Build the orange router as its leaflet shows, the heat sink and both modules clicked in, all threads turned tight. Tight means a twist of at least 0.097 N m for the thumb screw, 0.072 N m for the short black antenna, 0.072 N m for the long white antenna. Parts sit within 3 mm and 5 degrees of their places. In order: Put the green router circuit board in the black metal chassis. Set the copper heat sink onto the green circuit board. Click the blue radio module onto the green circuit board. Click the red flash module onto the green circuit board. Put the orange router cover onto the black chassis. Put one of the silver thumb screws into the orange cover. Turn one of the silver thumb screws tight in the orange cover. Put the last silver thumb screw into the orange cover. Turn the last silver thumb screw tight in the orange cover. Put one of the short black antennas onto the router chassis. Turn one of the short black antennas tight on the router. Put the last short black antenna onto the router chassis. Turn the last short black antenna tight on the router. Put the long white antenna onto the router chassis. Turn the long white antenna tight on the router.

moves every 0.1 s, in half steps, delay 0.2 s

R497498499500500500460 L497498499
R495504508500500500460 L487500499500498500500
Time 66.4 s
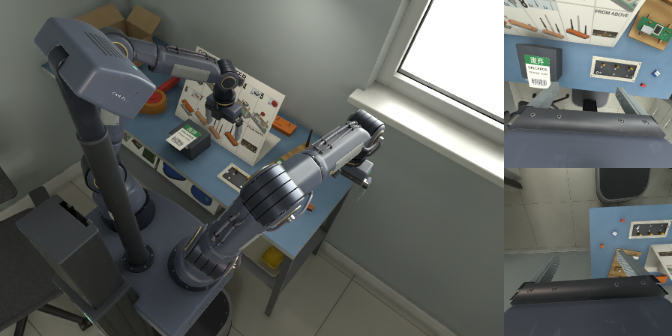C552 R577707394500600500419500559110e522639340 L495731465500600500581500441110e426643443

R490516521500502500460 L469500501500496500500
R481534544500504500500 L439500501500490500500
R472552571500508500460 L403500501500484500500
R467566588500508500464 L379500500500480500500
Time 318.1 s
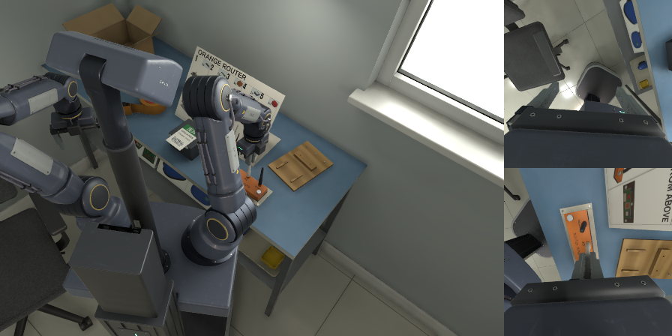C552 R520754451499600500576501565008e486642405 L386733441500600500595500531110e373642371

R502504496500620500500
R501504497500622500500
R501502497500614500509
R502502499500570500500
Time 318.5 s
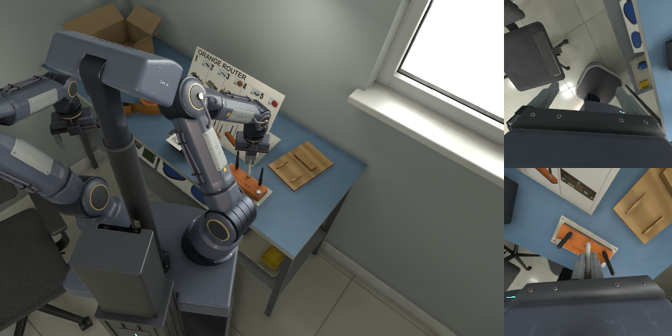C552 R520754451500600500599500484008e472650410 L386732441500600500595500531110e373642371

R502502499
R502502499500504500500
hold
R501500497
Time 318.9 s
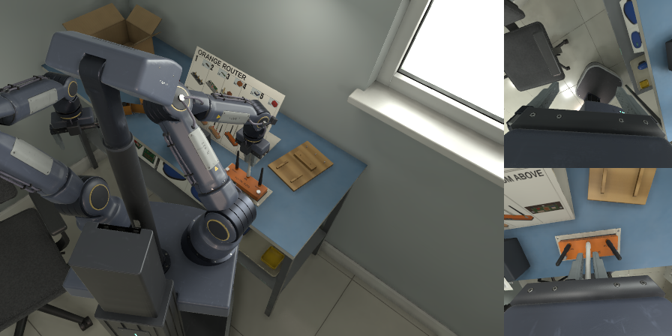C552 R520754451500600500576500435017e464656413 L386733442500600500595500531110e373642371

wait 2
R501486497
R501470497e486504493
R502454499e476510489
R502444499e477506484
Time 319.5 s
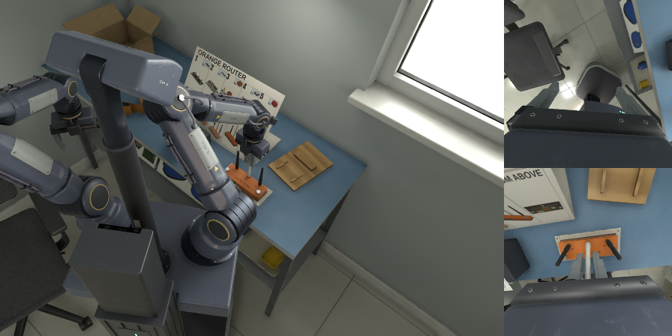C552 R520754450500600500576500435017e463656413 L386733442500600500595500531110e373642371

R501440497e477510486
R501438497e479510490
R501438497e485508491
R501438494498500501533e482512495
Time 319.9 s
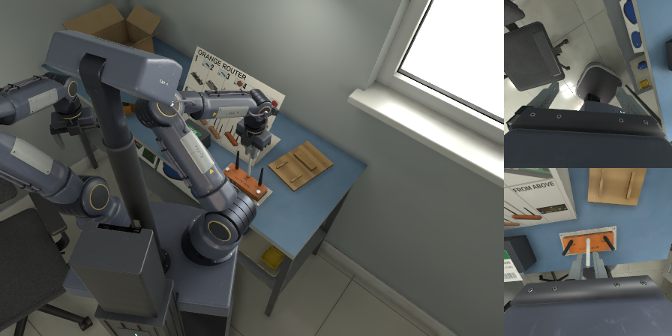C552 R520742450500600501576500435017e458658410 L386732442500600500595500531110e373641371

R500438488e486508490
R499444487e494496483
R500460488500500500500
R501476490
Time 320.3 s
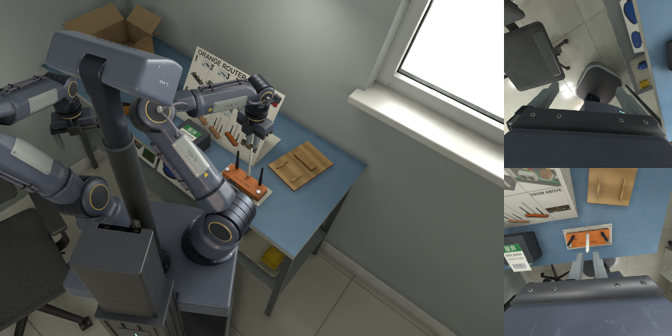C552 R520729449500600500576500435017e455660407 L386733442500600500595500531110e373642371

R501490494
hold
hold
hold
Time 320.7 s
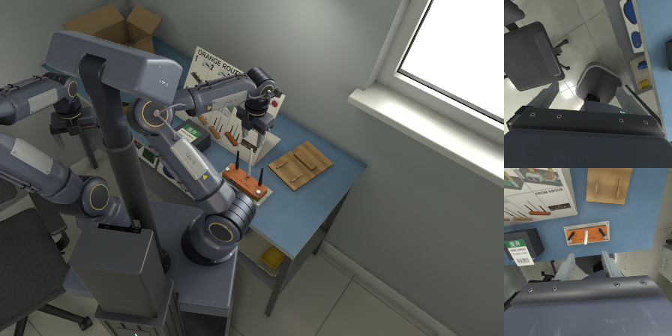C552 R519723448500600500576500435050e454658405 L386733441500600500595500531110e373641371

hold
hold
hold
hold
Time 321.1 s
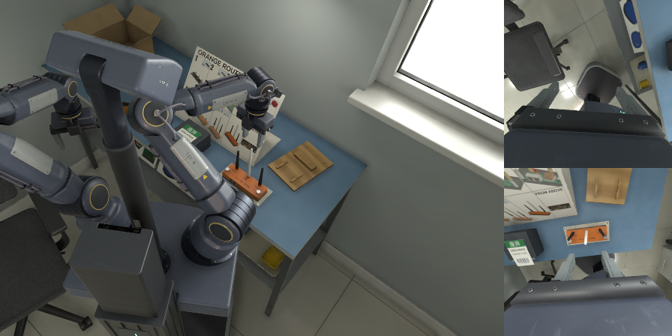C552 R519723448500600500576500435050e455658405 L386733442500600500595500531110e373641371

hold
hold
hold
hold
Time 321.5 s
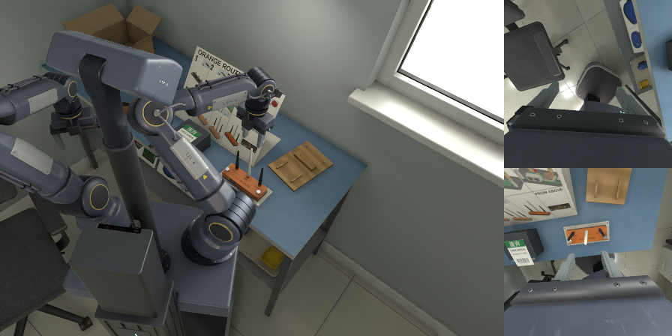C552 R519723448500600500576500435050e455658405 L386733442500600500595500531110e373641371

done
